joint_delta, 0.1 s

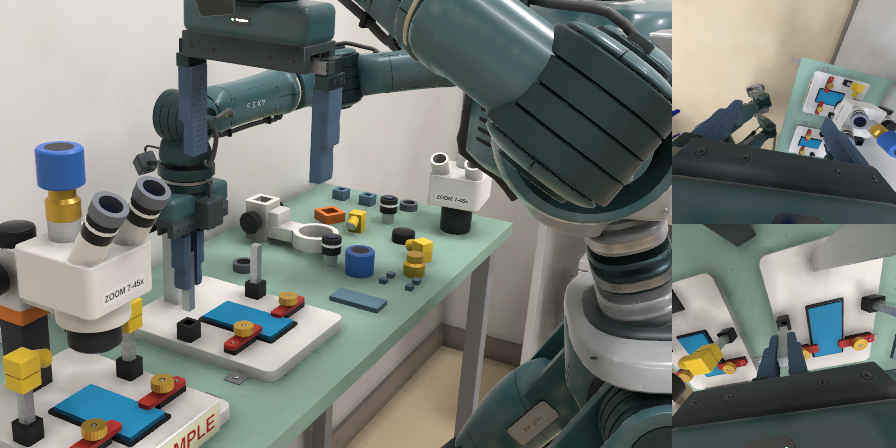R joints 80 2 -86 69 -101 89 87, 491 48 87, 0 0 -100, -35 -94 0, 11. L joints 151 76 -118 113 -64 112 -71, 329 366 351, 1 -1 -100, 94 -35 1, 110. Torso joints 361. Base. Camera 175 1018 541, 12 -93 -35, -99 -15 4

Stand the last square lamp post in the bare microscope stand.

R486497490490491485496489
